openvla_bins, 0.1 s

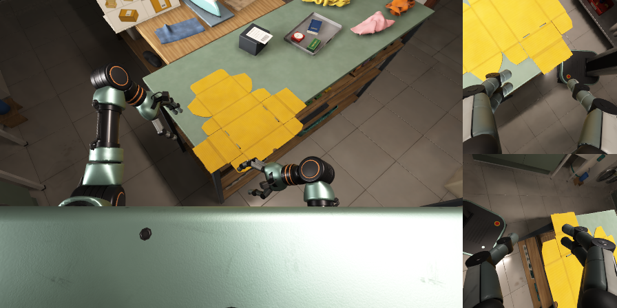R 54 86 689, -70 17 69, -34 -93 -11, 70, tips 0 -44 146, 12 43 147, -12 43 147. L -196 -107 711, 47 36 80, 0 91 -41, 90, tips 0 54 145, 12 -53 147, -12 -53 147. Base. Head 0 66. Camera 1628, 0 -41 -91

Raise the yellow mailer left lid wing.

128 128 128 128 128 128 142 128 128 128 128 128 128 128 128 128 128 128 128 128 128 128 183 128 128 128 128 128 128 128 128 128 133 111 141 128 128
